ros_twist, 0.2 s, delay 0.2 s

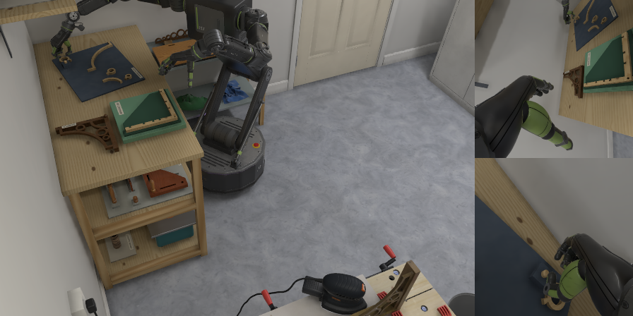R 445 -694 70, 7 -1 -100, 98 -21 7, 14, tips 17 27 106, 17 68 108, 6 43 75, -10 40 67, -22 39 59. L 611 194 362, 40 -13 -91, -1 99 -14, 96, tips 15 12 123, 21 -106 124, 4 -106 125, -13 -107 122, -28 -104 102. Base. Camera 1728 1132 1370, -61 -36 -71, -52 86 0

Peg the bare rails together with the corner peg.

right_twist: {linear: {x: 0.000, y: -0.003, z: -0.003}, angular: {x: 0.00, y: 0.00, z: 0.00}}
right_gripper: {position: 0.014}
right_thumb: {thumb_x: 0.000, thumb_y: 0.000, thumb_z: 0.000}
right_index: {index_x: 0.000, index_y: 0.000, index_z: 0.000}
right_middle: {middle_x: 0.000, middle_y: 0.000, middle_z: 0.000}
right_ring: {ring_x: 0.000, ring_y: 0.000, ring_z: 0.000}
right_little: {little_x: 0.000, little_y: 0.000, little_z: 0.000}
left_twist: {linear: {x: 0.000, y: 0.000, z: 0.000}, angular: {x: 0.00, y: 0.00, z: 0.00}}
left_gripper: {position: 0.096}
left_thumb: {thumb_x: 0.000, thumb_y: 0.000, thumb_z: 0.000}
left_index: {index_x: 0.000, index_y: 0.000, index_z: 0.000}
left_middle: {middle_x: 0.000, middle_y: 0.000, middle_z: 0.000}
left_ring: {ring_x: 0.000, ring_y: 0.000, ring_z: 0.000}
left_little: {little_x: 0.000, little_y: 0.000, little_z: 0.000}
cmd_vel: {linear: {x: 0.000, y: 0.000}, angular: {z: 0.00}}
